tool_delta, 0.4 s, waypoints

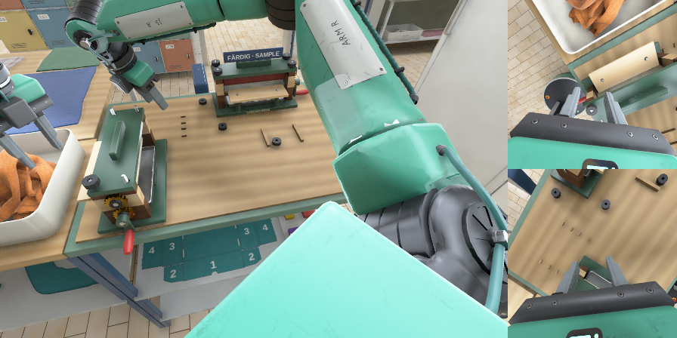R -254 354 566, 21 93 29, 81 0 -59, 48. L -385 312 329, -1 100 1, 43 0 90, 44. Base. Head -44 47. Camera 534, 0 74 68, 100 0 0

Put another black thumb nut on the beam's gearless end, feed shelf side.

R579454593506520490500 L436510509500499433500
